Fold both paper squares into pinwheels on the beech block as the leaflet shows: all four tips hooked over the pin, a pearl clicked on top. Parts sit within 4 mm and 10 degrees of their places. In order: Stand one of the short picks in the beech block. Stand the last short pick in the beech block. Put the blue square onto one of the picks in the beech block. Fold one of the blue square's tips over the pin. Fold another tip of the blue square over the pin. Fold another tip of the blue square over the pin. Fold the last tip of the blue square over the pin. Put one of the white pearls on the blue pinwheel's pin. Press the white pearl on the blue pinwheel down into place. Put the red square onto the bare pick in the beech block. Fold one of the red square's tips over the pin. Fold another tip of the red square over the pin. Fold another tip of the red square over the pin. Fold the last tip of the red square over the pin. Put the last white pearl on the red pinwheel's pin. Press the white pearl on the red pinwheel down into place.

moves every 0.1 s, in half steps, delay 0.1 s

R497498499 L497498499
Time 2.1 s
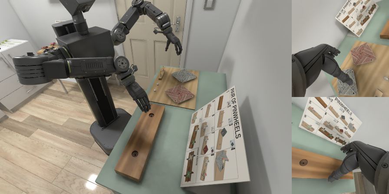C542 R487616364500600500573500432081t513490603i518589604m503590605r489590602l476588586e401555349 L537601470500600500427500568081t513510603i518411604m503410605r489410602l476412586e483546550

R497494499 L496494500
R498482501e502484499 L496480500e502484499
R496464502e502466499 L496462502e502466499
R496446502e500450500 L498446501e502450499
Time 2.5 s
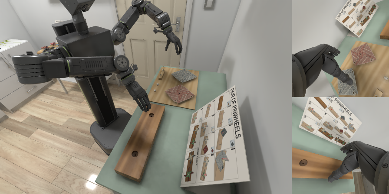C542 R487613364500600500573500432081t513490603i518589604m503590605r489590602l476588586e401552349 L537598470500600500427500568081t513510603i518411604m503410605r489410602l476412586e482543550

R496436500e498444501 L498436501e502448499
R497438499e498446501 L497438499e502448499
R497444499e500448500 L496444500e502450499
R497450499e502450499 L496450500e502450499
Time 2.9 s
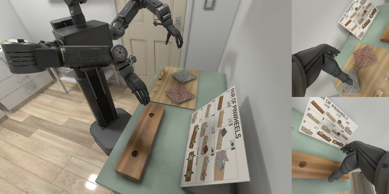C542 R487603364500600500573500432081t513490603i518589604m503590605r489590602l476588586e401544350 L537589470500600500427500568081t513510603i518411604m503410605r489410602l476412586e482536550

R497452499e502450499 L498450501e502450499
R496460502e504454498 L498458501e504452498
R496474502e504468498 L496474502e504466498
L496488500
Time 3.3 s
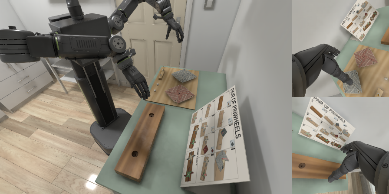C542 R487595365500600500573500432081t513490603i518589604m503590605r489590602l476588586e401534349 L537580470500600500427500568081t513510603i518411604m503410605r489410602l476412586e483525550

hold
R497498499
hold
hold
hold
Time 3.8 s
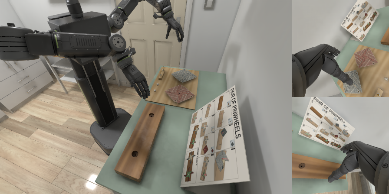C542 R487595364500600500573500432081t513490603i518589604m503590605r489590602l476588586e401533349 L537580470500600500427500568081t513510603i518411604m503410605r489410602l476412586e483525550

B502495505
B507483515
B513468527
B518457536
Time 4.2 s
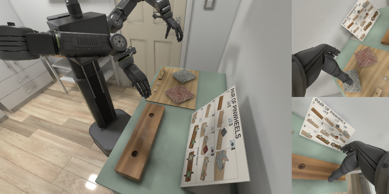C542 R489594363500600499576500435081t513490603i518589604m503590605r489590602l476588586e403533342 L534580470499600499424500565081t513510603i518411604m503410605r489410602l476412586e476525547

B521452541
B521452541
B518458536
B513469527
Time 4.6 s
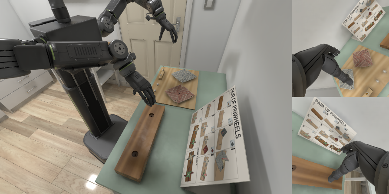C542 R492595352500600501582500443081t513490603i518589604m503590605r489590602l476588586e409534327 L526580463500600500418500557081t513510603i518411604m503410605r489410602l476412586e463525537

B507483515
hold
hold
hold
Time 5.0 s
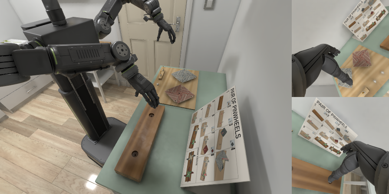C542 R494594351500600500585500447081t513490603i518589604m503590605r489590602l476588586e414533320 L524580463500600500415500553081t513510603i518411604m503410605r489410602l476412586e455525532

hold
hold
hold
hold
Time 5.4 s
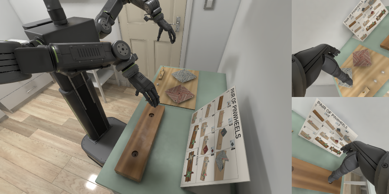C542 R495595351500600500585500447081t513490603i518589604m503590605r489590602l476588586e414533320 L524580463500600500415500553081t513510603i518411604m503410605r489410602l476412586e455525532

hold
hold
hold
hold
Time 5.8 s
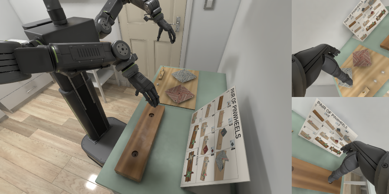C542 R494594351500600500585500447081t513490603i518589604m503590605r489590602l476588586e414533320 L524580464500600500415500553081t513510603i518411604m503410605r489410602l476412586e455525532

hold
Rm500499500
Ri498500500m500487500r500493501l500499501
Ri497500500m500460488r500468497l501483506
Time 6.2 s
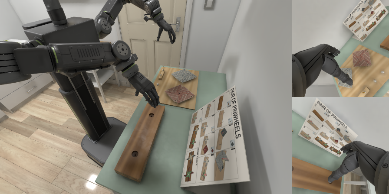C542 R494595351500600500585500447081t513490603i518589604m503589605r489590602l476588586e414533320 L524580463500600500415500553081t513510603i518411604m503410605r489410602l476412586e455525532

Ri496500500m501454471r501447475l505456499
Ri497500500m502466461r502456458l506448476
Rm502485470r501478462l504466460
hold
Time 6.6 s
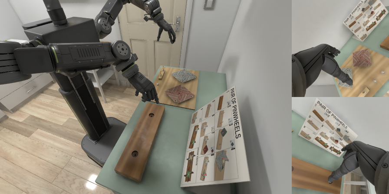C542 R494595351500600500585500447061t513490603i513589604m505538568r491534565l482532566e414533320 L524580463500600500415500553081t513510603i518411604m503410605r489410602l476412586e455525532

Rm500499495l500501485
Rl500500496
Rr501500498l500500498
Li501500500r500507501l500501501
Rr500500498 Lm501500500r500532497l501517506
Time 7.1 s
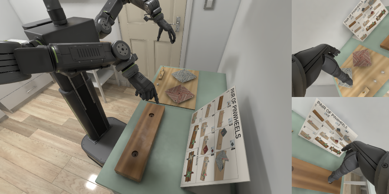C542 R494595351500600500585500447061t513489603i513589604m505537563r492533558l482533551e414533320 L524580463500600500415500553081t513510603i518411604m503410605r489410602l476412586e455525532

Rr500501498 Li502500500r501553476l505544499
Lm502500500r502545460l506552476
Lr501522459l504534460
hold
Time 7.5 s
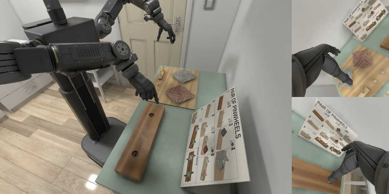C542 R494595351500600500585500447061t513489603i513589604m505537563r492534556l482533550e414533320 L524580463500600500415500553081t513510603i520411604m505410605r491466572l482464575e455525532

Lr500500494l500499485
Lr500500498l500500496
R481508488506512501500t500505501i500495501 L494522511500506500500t500495501i500508501m500506500r500500498l500500498
R450524466517536502500t500511501i500490501e471500482 L492566530500518500500t500489501i500514501m500511500
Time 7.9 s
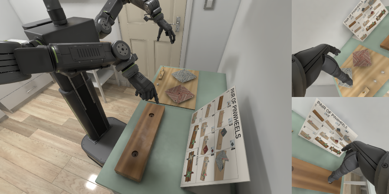C542 R494595351500600500585500447061t513489603i513589604m505537563r492534556l482533550e414533320 L524580463500600500415500553081t513511603i520411604m506410605r491467558l482467551e455525532

R423538447526556507500t500512501i500487501e453498471 L488604550500528500500t500488501i500513500m500512500
R411544438530566508500t500513500i500487500e441506464 L486622558500534500500t500488500i500511500m500512500
R406546437532568507500t500512500i500487500e437504467 L487626560500536498500t500488500i500512500m500512500
R406548435532570507500t500512500i500488500e433506468 L487626560502536498500t500488500i500512500m500512500
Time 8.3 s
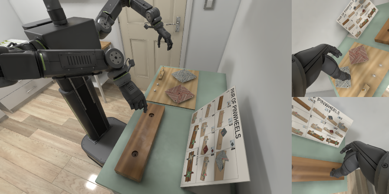C542 R484600343499599514566511426041t513503605i513575605m505537563r492534556l482533550e406534315 L523596471499600499424500565060t513498605i520427605m505424605r491467556l482467550e453529535

R406548435533570509500t500512500i500488500 L487626560502534500500t500488500i500512500m500512500
R404548435531570510500t500510500i500488500 L487628562502534500500t500489500i500505500m500512500
R404550435531570510500t500508500i500495500 L487628560502534500500t500491500i500505500m500505500
R404550435533570509500t500508500i500495500 L488626556502534498500t500497500m500504500
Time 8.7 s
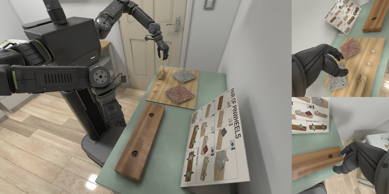C542 R465610331506594535524533408017t513518605i513558605m505537563r492534556l482533550e389538307 L521622483499600499442501581028t513482605i520441605m505441605r491467556l482467550e456543539

R404550437533570509500t500503500 L489614545502528500500i500501500
R402550437532568507500t500500499i500499500 L492598530502518500500t501488496i499507498m500508497r500499499l501500499
R407554441530566508500t501514496i502485496m500500499r500500498l501500499 L493570516504510499500t500498500i500501500m500501500r500499500l501500500
R410564444528562508500t500502500i500499500m501500500r500500499l501500500 L495538507t501491498i500505499m500504499r500500499l501500499
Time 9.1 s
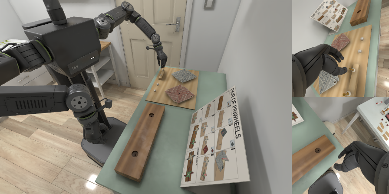C542 R449619320520585548483551416011t513523604i513555605m505537563r492534556l482533550e371547303 L520642490499600499455501589016t513474603i519446604m505446604r491466555l482467550e460553538

R429572454522550507500t501512497i501488496m500500499l500500499 Lt499505502i501497501m500497502r500500501l500500501
R455576473513530505500t499495502i498506502m500500501r500500501l500500501 Lm500498501
R479562488507514503500 Lt499505501
R493536497i499508502 Li500499500
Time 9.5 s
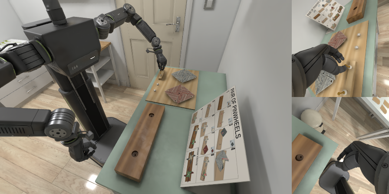C542 R438630313531580551460560431000t513531603i514546603m505537562r492534555l482533550e364552303 L519645491500600500456500590019t513476604i520445605m505445605r491466556l482467550e461553538

Lm500499500l500500499
Rt500499500m500500499l500500499
hold
hold
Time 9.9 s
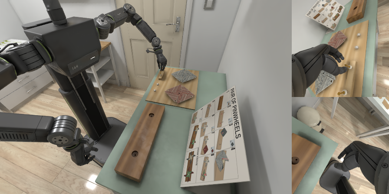C542 R438635313531580552458560432008t512525605i513554605m505537563r492534556l482533550e365554303 L519645491500600500456500590022t512478604i520444605m506443606r491466556l482467550e461553538

hold
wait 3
R496498501 L496498501
hold
hold
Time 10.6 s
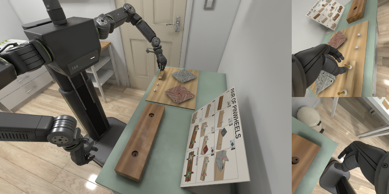C542 R438634313531580552458560432008t512525605i513554605m505537562r492534556l482533550e365554303 L519645491500600500456499590022t512478604i520444605m506443606r491466556l482467550e461553538

hold
L502510498
L505524497498500498500
L506540499
L504550501
